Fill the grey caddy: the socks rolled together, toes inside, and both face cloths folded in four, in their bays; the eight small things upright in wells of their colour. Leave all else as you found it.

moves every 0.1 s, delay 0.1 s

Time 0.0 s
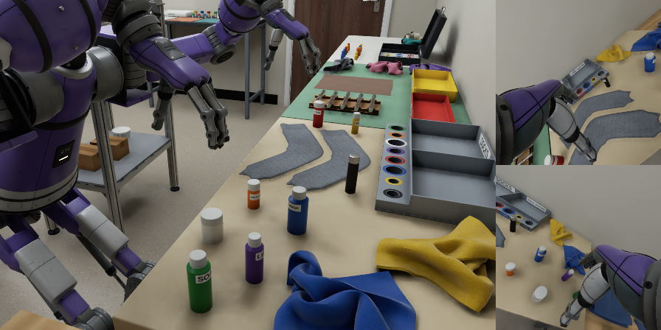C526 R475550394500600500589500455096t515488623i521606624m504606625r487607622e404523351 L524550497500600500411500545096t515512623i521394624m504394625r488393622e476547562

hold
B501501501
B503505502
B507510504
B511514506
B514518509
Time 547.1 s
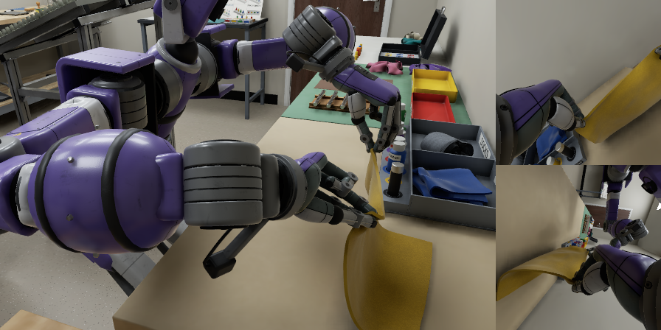C526 R531564354588547502498501600000t514540625i521552626m506548626r490543556e422549350 L551564408516598488413519546000t514461625i518451625m507449627r490457556e546539495

R485516505501500503500 L486516506502500503500
R486516505500500503500 L486516505502500503500
R486516505500501503500 L486516505502501503500
R485516505500501503500 L486516505502501503500
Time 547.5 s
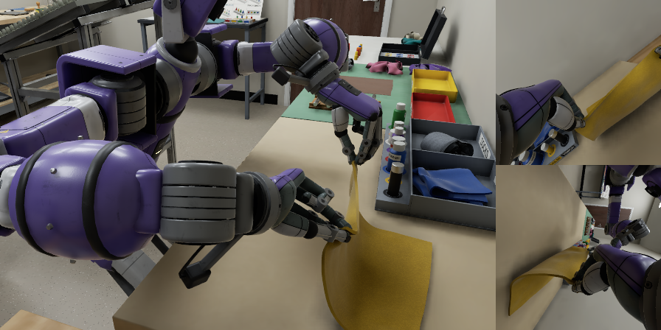C526 R526570356586550502498500600000t514540625i521552626m506549626r490543556e417549351 L546570410512599490413515546000t514461625i518451625m507449627r490457556e547542495

R485516505 L487516505502500504500
R486516504500500502500 L487517505502500504500e500501500
R488514503500501503500 L489514504e500493502
R491511503 L491510504501500502500e500496501
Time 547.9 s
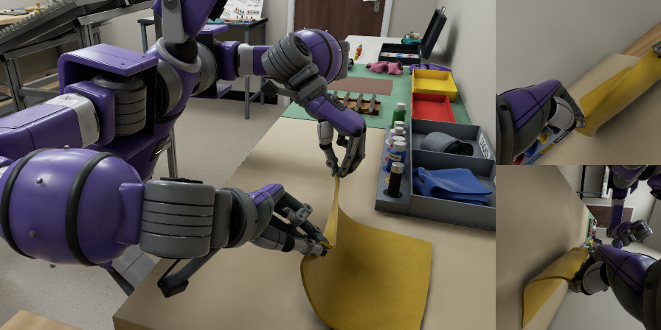C526 R519578359584554501499500600000t514540625i521552626m506549626r490543556e410548354 L539578413507600493412509547000t514461625i518451625m507449627r490457556e547543495

R493508502500500502500 L494508503
R496505501 L497505502501500501500
R498502500 L498502501
R499500500
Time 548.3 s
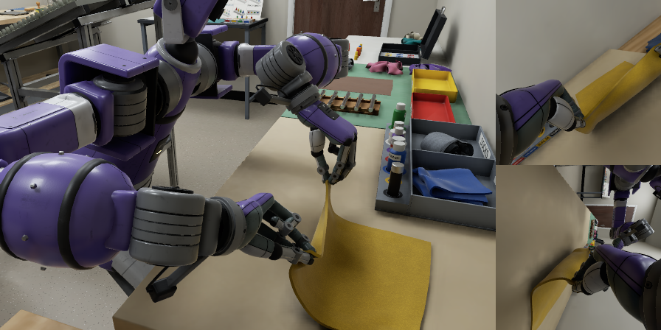C526 R516582360583556500500500600000t514540625i521552626m506549626r490543556e409548355 L536581414505600494412507547000t515461625i518451625m507449627r490457556e547544495

L500500500
hold
hold
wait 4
R502501499 L503501500
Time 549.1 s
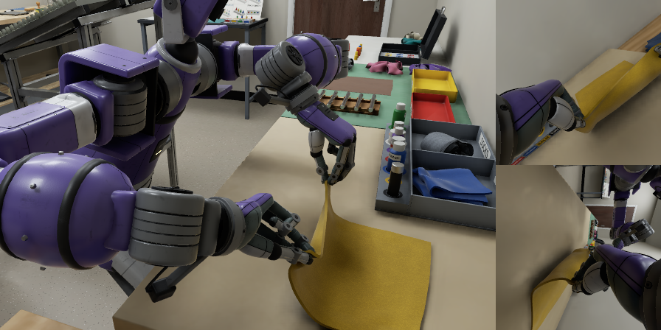C526 R516582360583556501500500600000t514541625i521552626m506549626r490543556e409548355 L536581414505600494412507547000t515461625i518451625m507449627r490457556e547544495

R504502498500501501500 L506502498500500501500
R507504497500502502500 L509504497501500502500
R509505496500502502500 L512505496501500502500
R512506496500502503500 L515507494501500502500
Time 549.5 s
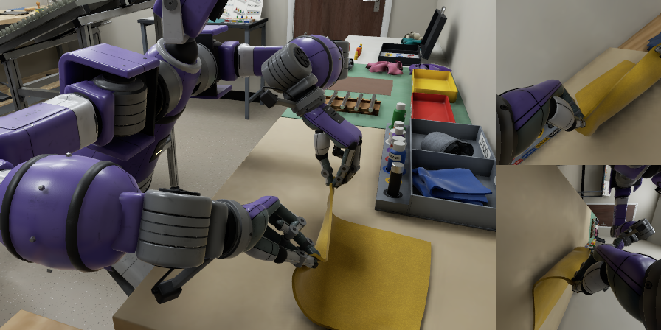C526 R519583359582557499501500600000t514541625i521552626m506549626r490543556e412549353 L540583412502600495412505547000t515461625i518451625m507449627r490457556e547545496

R514506495500503503500 L517508493501500503500
R514507494500503503500 L518507493501500503500e500501500
R514507494500502503500 L518507493501500503500
R514506494499502503500 L518507493502500503500
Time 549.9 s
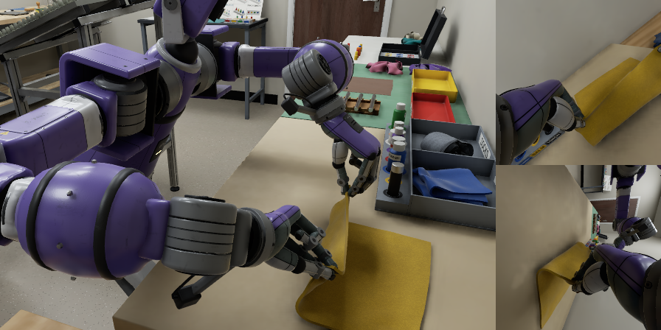C526 R524586356579561497504500600000t514541625i521552626m506549626r490543556e416550352 L546585410499600497412500547000t515461625i518451625m507449627r490457556e547547495

R515506494499503503500 L518507493502500503500
R516506494500503503500 L518506492502500503500
R516506494500502503500 L518506492502500503500
R516506493500502503500 L518507492503500503500
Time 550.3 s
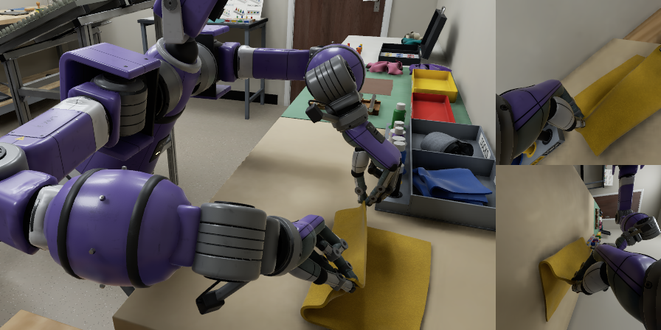C526 R532589353576565494508500600000t514541625i521552626m506549626r490543556e426552350 L554589406493600500412493547000t515461625i518451625m507449627r490457556e546548492

R515506493500502503500e520500496 L519507492503500504500
R515507493500502503500 L518507492503500504500
R516506493500502503500 L518508492502500503500
R515508493501503504500 L518508492502500503500
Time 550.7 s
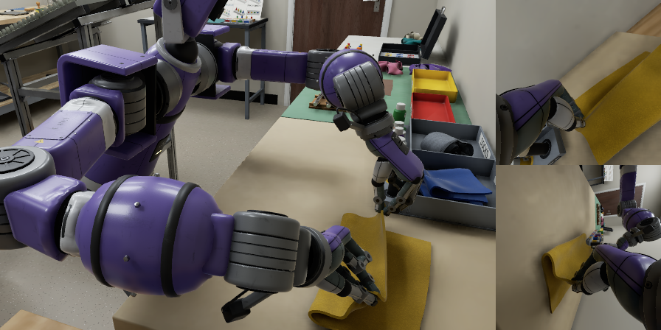C526 R538592351573568492510500599000t514541625i521552626m506549626r490543556e432552349 L561592403488599505412487546000t515461625i518451625m507449627r490457556e545549489

R515507493500503503500 L518508492503500504500
R515508494500502503500 L517508492503500504500e492495484
R514508494500502503500 L517508492502500503500e492492484
R512507495500502503500 L516507493502500502500e491495484
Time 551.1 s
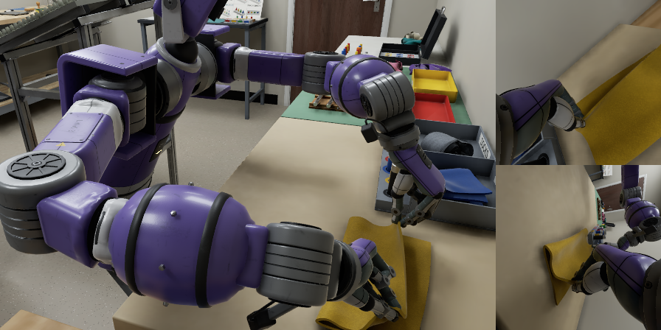C526 R545596348568572491514500599000t514541625i521552626m506549626r490543556e442554348 L569596399481598509414479546000t515461625i518450625m507449627r490457556e541548480

R510505495500502502500 L512506495502500502500
R507503496500501502500 L509503497
R503502498500501501500 L505502498500500501500
R501501499 L503501499
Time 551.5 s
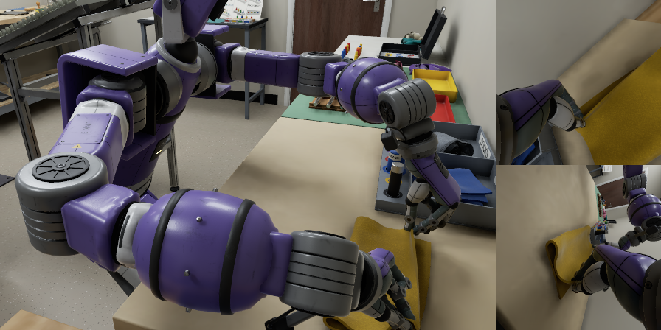C526 R548598346566574490515500599000t514541625i521552626m506549626r490543556e447554349 L573598398479597511414476545000t515461625i518450625m507449627r490457556e538549476

hold
hold
L500500501
hold
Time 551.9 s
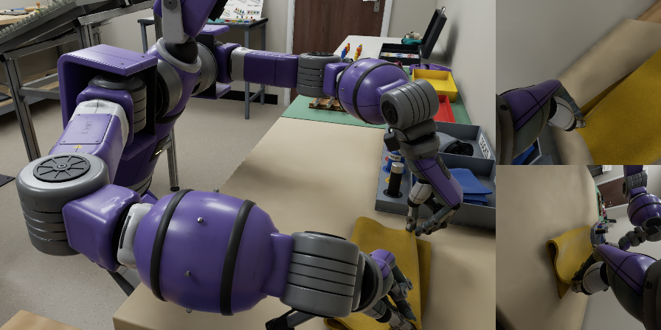C526 R548598346566574490516500599000t514541625i521552626m506550627r490543556e447554349 L573598398478597511414476545000t515461625i518450625m507449627r490457556e538549475

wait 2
R500500500 L501500500
R499500501 L502500499
R498500501 L503500498501500500500
R497500501500501501500 L504500498
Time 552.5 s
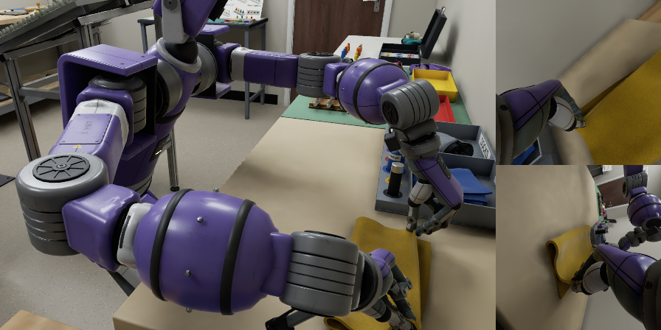C526 R548598346566574490516500599000t514541625i521552626m506550627r490543556e446554349 L574598397478597511414476545000t515461625i518450625m507449627r490457556e538549475

R497500502 L505500498
R497499502500501500500 L505501498500500499500
R497500501 L503501499
L501500499
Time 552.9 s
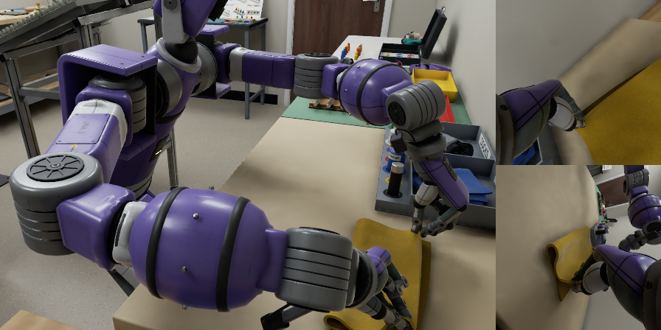C526 R547598347566574489517500599000t514541625i521552626m506550627r490543556e445554349 L576598397478597511414476545000t515461625i518450625m507449627r490457556e536549472

L501500500
L501500500
hold
hold
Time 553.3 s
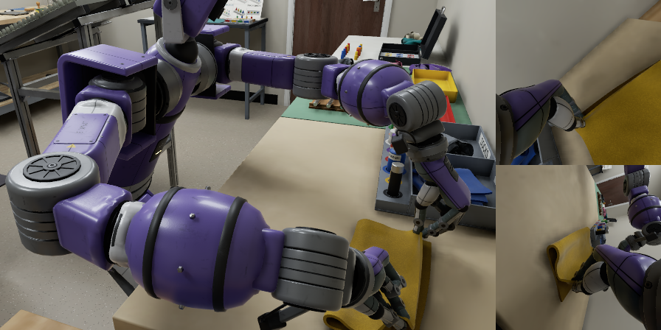C526 R547598347566574489517500599000t514541625i521552626m506550627r490543556e444554349 L576598396479597511414476545000t515461625i518450625m507449627r490457556e535549471

Rt504530486 Lm497517490
Rt503518492i500491497m500496495r500500502 Lt503480491i503507497m499508494r500501502
Rt502493498i503512500m501516499r500498506 Lt501502498i505491500m500488500r500502506
Rt501475499i502523500m500530500r500497507 Lt500518499i503478501m500478500r500503507
Rt500472500i500526498m499525499r500498507 Lt499521500i502476501m499480499r500502507
Rm499515499r500500505 Li501482500m499486499r500500505
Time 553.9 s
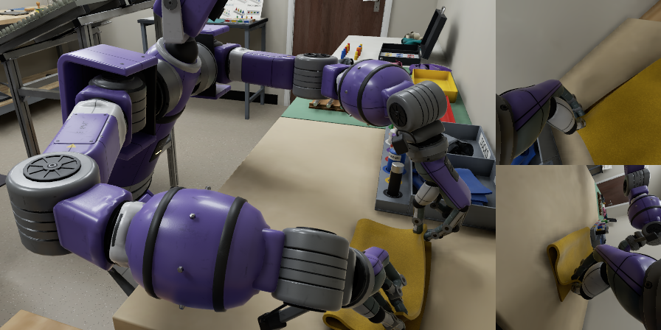C526 R547598347566574489517500599016t516533624i524563627m507565626r490541561e444554349 L576598396479597512414476545011t516465624i522441625m507438627r490460561e535549471

Rt500493500i500507499m500504499 Lt500507500i501493499
hold
hold
hold
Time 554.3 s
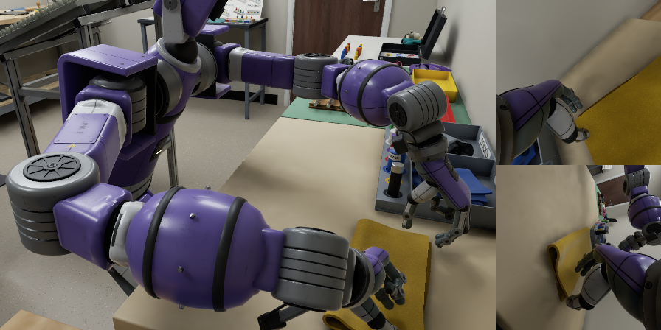C526 R547598347566574489517500599051t515514624i524580625m506580625r490541566e444554349 L576598396479597512414476545043t515482624i524424625m507424626r490460566e535549471

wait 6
R498498497 L499497500500503499500t500498500m500501500
R496495493500501500500 L499492500500505499500t500492499i500502500m500504499r500500499
R493489489501503501500 L499487501500507498500t500497500i500501501m500503500r500500501
R490484488501505503500 L498484501499510497500t500496499i500502500m500502499r499500500
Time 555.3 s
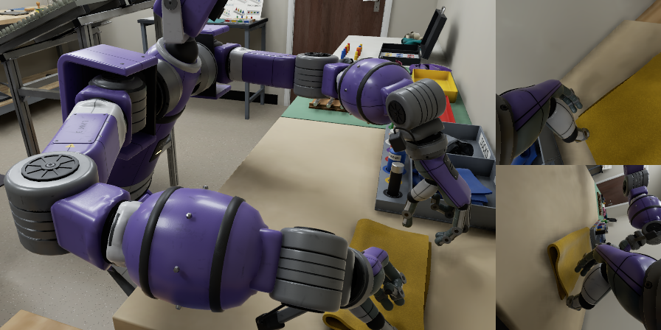C526 R546597346566574488517500598051t515514624i524580625m506580625r490541566e444554349 L576596396480597512416477548039t515480624i524425625m506426625r490460566e536548472

R488478491502508507500 L497484501499512496500t501490498i500506499m500506499r500500498
R488473496503511509500 L495486500499514496500t500502500i500502500m500500501r501500500
R487472497503512510500 L495489501498515496500m500498501r500500501
R487473497504512510500 L494492501498515496500
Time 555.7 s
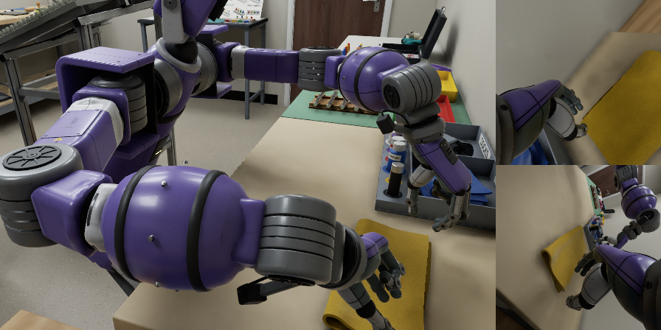C526 R540586341555581482531499595051t515514624i524580625m506580625r490541566e439549348 L574589397490598514426483565031t516475623i524428625m507429625r490460565e540545479

R489477499506511509500e495489500 L494495501499515497500
R489481500507511508500 L494496501499515497500
R489485500509511508500 L493497501498515497500
R489488501510511508500 L493499501498515497500
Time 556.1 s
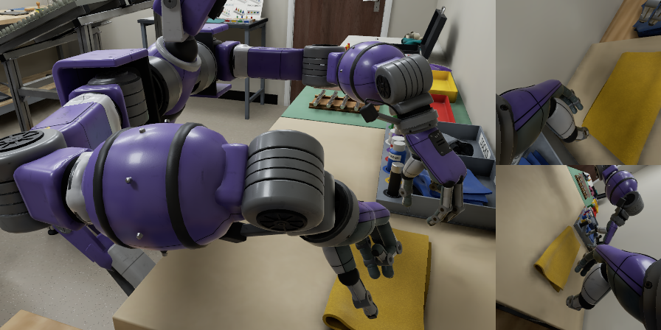C526 R534577341540590482548496588051t515514624i524580625m506580625r490541566e437546348 L572587397499599513443489581036t515479624i524428625m507427626r490460566e543546484

R489488501510510507500 L494499501498515497500
R489488501510510507500 L493498501499515497500e504500511
R489489501510510507500 L493498501498515497500e505499509
R489490501510510507500 L493499501498515497500
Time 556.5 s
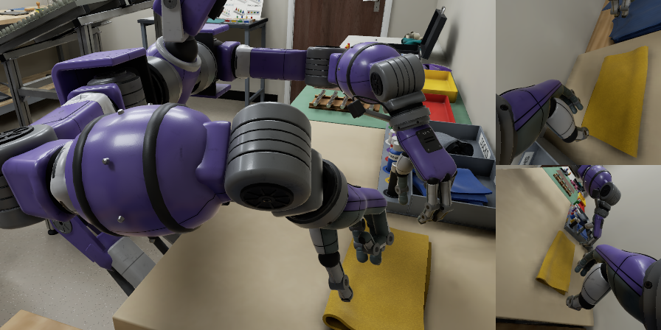C526 R528572342528596491562489578051t515514624i524580625m506580625r490541566e436545349 L569586397506599510462493592036t515479624i524428625m507427626r490460566e545547489

R489489500510511507500 L493499502499515497500
R489489500510511507500 L493499501498515497500
R488489500510510507500e496496501 L494500501498515497500
R489489501510510507500e495495501 L493501501498515497500
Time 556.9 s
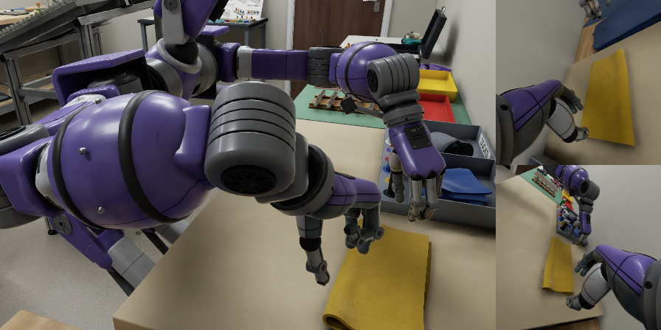C526 R523567342517599502575485565051t515514624i524580625m506580625r490541566e434545349 L567586398513599505484497599036t515479624i524428625m507427626r490460566e546549492

R489490501510510508500 L493502501498515497500
R489490501509510507500 L494503502498515497500
R489490500509511507500 L495505501498515497500
R488490500510511507500 L495508501498515498500
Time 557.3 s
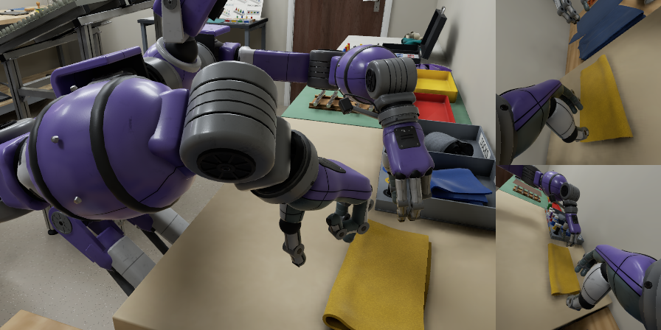C526 R518562343508599515586486550051t515514624i524580625m506580625r490541566e432544349 L564587398519598498508501600036t515479624i524428625m507427626r490460566e547552495

R488490500510510507500 L495514501498515498500
R489490500510510507500 L496521501498514498500
R491492501508508506500 L498522501498509499500
R492493501507506505500 L499521501499504500500
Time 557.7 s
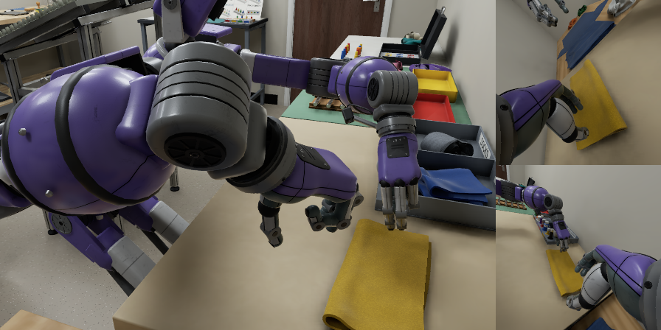C526 R513558344502596528593488535051t515514624i524580625m506580625r490541566e430544349 L562592398521597491527503596036t515479624i524428625m507427626r490460566e547557496

R495495500505505503500 L500515500
R496497500503503502500 L500510500
R498499500
L500501500
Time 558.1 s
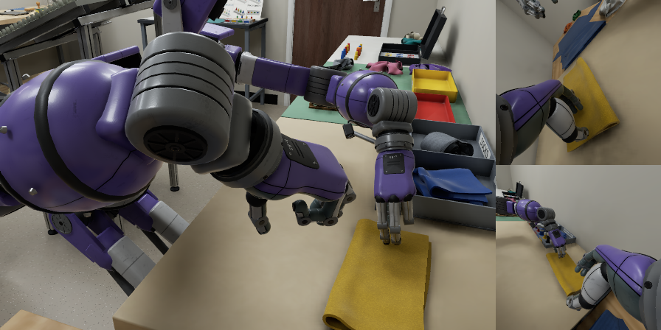C526 R510556344499594535596491527051t515514624i524580625m506580625r490541566e429544349 L562599398520597490531504595036t515479624i524428625m507427626r490460566e546562497

hold
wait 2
L500502500
L500503500
L500504500
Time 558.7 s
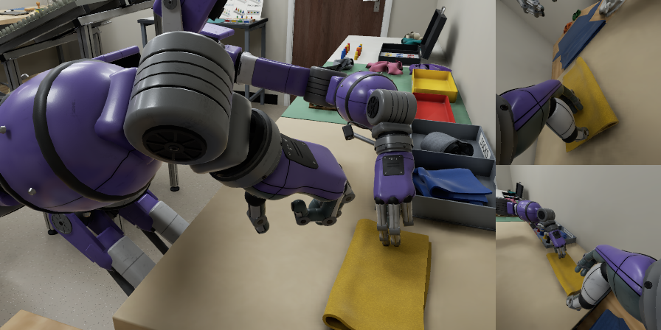C526 R510556344499594535596491527051t515514624i524580625m506580625r490541566e429544349 L562600398520597490531504595036t515479624i524428625m507427626r490460566e546562497

L500504500
L500504500
R500500500500501500500 L500504500
L500504500
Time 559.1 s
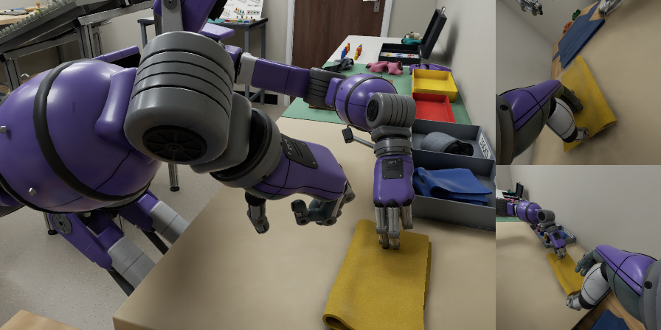C526 R510556344499594535596491527051t515514624i524580625m506580625r490541566e429544349 L562602398520597490531504595036t515479624i523428625m507427626r490460566e546563497

L500504500t500500501
Li501499500
L500504500
hold
hold
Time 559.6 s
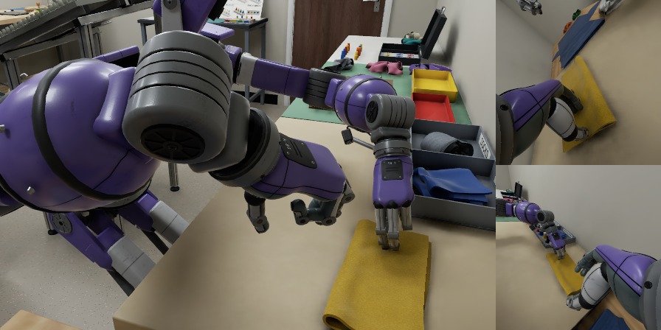C526 R510556344499594535596491526051t515514624i524580625m506580625r490541566e429544349 L562602398520597489531504595036t515479625i524428625m507427626r490460566e546563497

hold
Lt500494500i500504501m500505500
hold
Lt500494500i500505500m500506500
Lt501494500i500508500m500506500
Lt501494500m500506500
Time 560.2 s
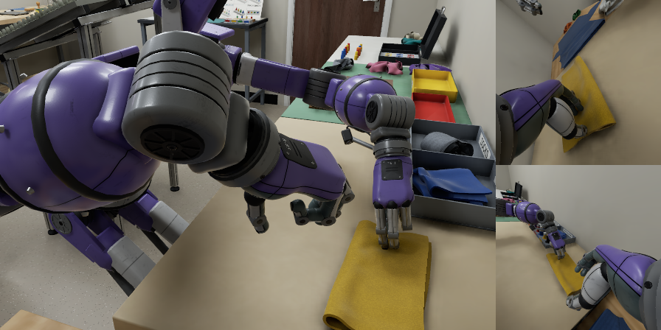C526 R510556344499594535596491526051t515514624i524580625m506580625r490541566e429544349 L562602398520597489531504595025t514473625i524432626m507434626r490460566e546563497

Lt501494499i500508499m500506499
Lt501493500i500504499m500506500
Lm500505500
Lt501495500m500505500
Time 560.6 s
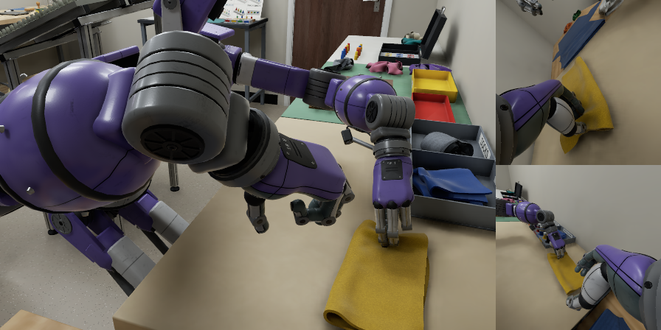C526 R510556344499594535596491526051t515514624i524580625m506580625r490541566e429544349 L562602398520597489531504595014t514468625i524436626m507440626r490460566e546563497

Lt501493499m500506499
L501504501t501493500m500506500
Lt501493500m500505500
Lt501493499m500506499
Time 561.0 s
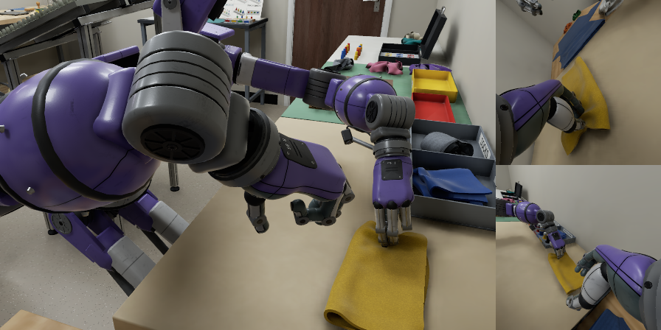C526 R510556344499594535596491526051t515514624i524580625m506580625r490541566e429544349 L562602398520597489531504595007t514463626i524436626m507445626r490460566e546563497

Lt501492499m499508499
Lt501489497i500504499m499506497r500500499
Lt503478492i499510497m498511494r500500497
Lt504468485i498515495m498516490
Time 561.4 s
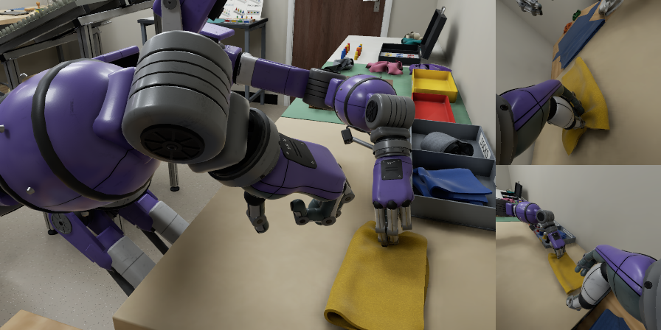C526 R510556344499594535596491526051t515514624i524580625m506580625r490541566e429544349 L562602398520597489531504595003t514461626i524439625m506445627r490460565e546563497

Lt505468484i498514495m498518490r500500497
Lt504469485r500500497
hold
Lr500500497
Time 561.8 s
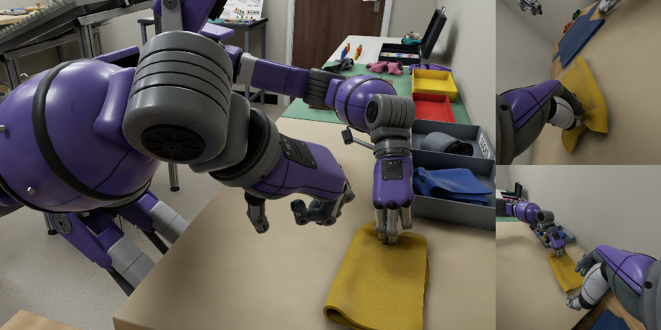C526 R510556344499594535596491526051t515514624i524580625m506580625r490541566e429544349 L562602398520597489531504595000t515459625i524443624m508446627r490460561e546563497

L500505501m496517491
Lr500499497
L500504501r500499497
hold
Lr500499498
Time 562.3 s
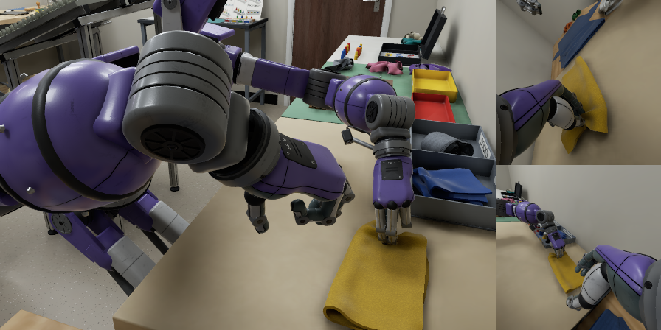C526 R510556344499594535596491526051t515514624i524580625m506580625r490541566e429544349 L562602398521597489531504595000t515459625i524443624m509446627r490459557e546563497

hold
Lr500498499
Lr500499500
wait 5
L500500500500500500500
L500498500
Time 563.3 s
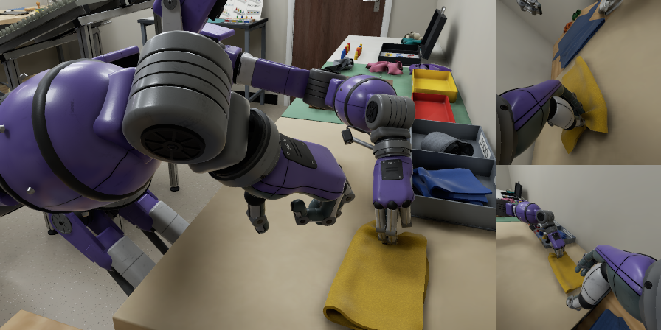C526 R510556344499594535596491526051t515514624i524580625m506580625r490541566e429544349 L562602398521597489531504595000t515459625i524443624m509446627r490457556e546563497

L501494500i498509497
L501488500499500500500
L500482499498500500500t503469485
L500480499498500500500
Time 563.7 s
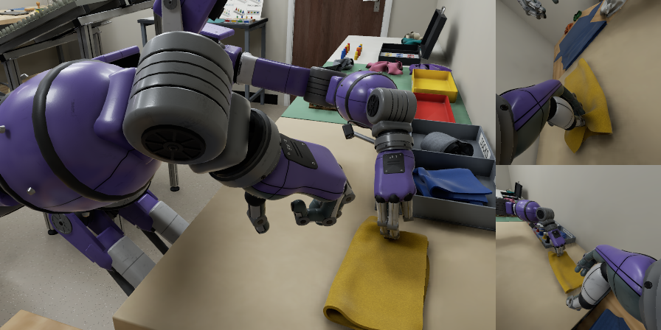C526 R510556344499594535596491526051t515514624i524580625m506580625r490541566e429544349 L562597398521597488531505595000t515460625i523444624m509446627r490457556e547561497

L500478499497500499500
L500479499
L500483499498500500500
L500486499
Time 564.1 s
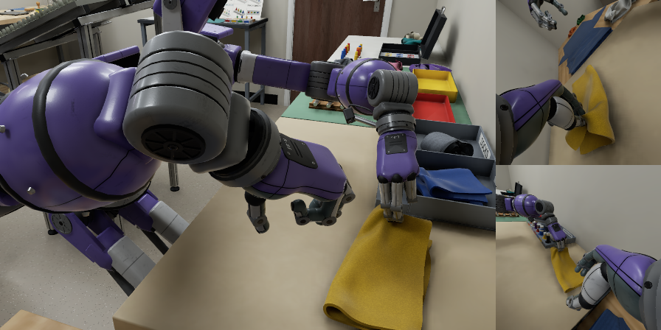C526 R510556344499594535596491526051t515514624i524580625m506580625r490541566e429544349 L562588397521596484531509595000t516460625i523444624m509446627r490457556e547558497

L501491500499500500500
L501494500
hold
L500499500
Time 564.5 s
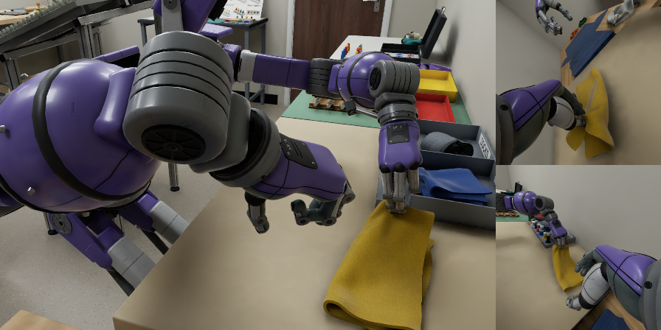C526 R510556344499594535596491526051t515514624i524580625m506580625r490541566e429544349 L562585397521596483531510595000t516460625i523444624m509446627r490457556e547557497

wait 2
L500502500500499500500
L499505499501499501500
L499510499502500502500
L498513498502500502500
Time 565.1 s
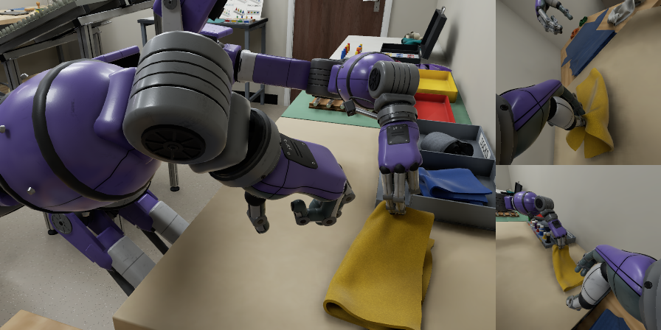C526 R510556344499594535596491526051t515514624i524580625m506580625r490541566e429544349 L562586397521597484530509595000t515460625i523444624m509446627r490457556e547557497

L498515498502499503500e499502496
L498517498503499503500
L499517498504499504500
L499518498504498504500
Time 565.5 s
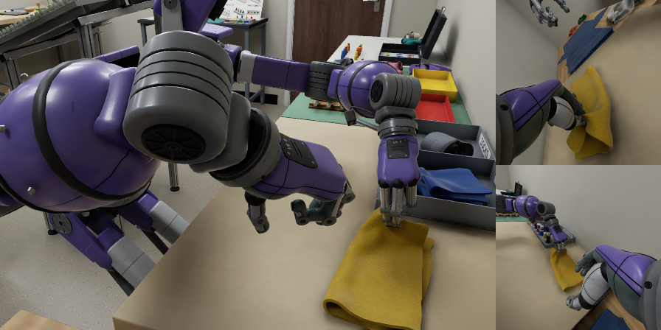C526 R510556344499594535596491526051t515514624i524580625m506580625r490541566e429544349 L561592396517598488529507595000t515460625i523444624m509446627r490457556e546559495

L500516499504498504500
L501512500503498503500
L501508500502498502500
L501506500501499502500
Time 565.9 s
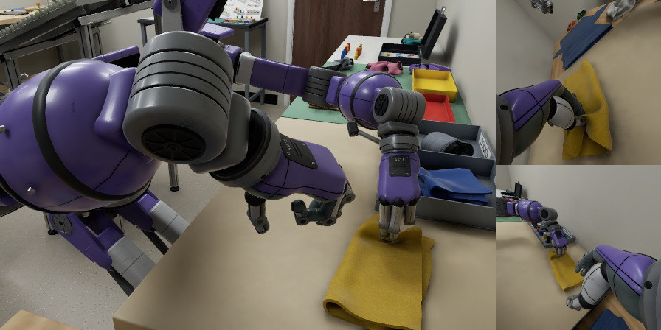C526 R510556344499594535596491526051t515514624i524580625m506580625r490541566e429544349 L561599396511599494526503596000t515460625i523444624m509446627r490457556e545561492

hold
hold
hold
L500501500501500500500t503474488i499506497m496514492r500500501
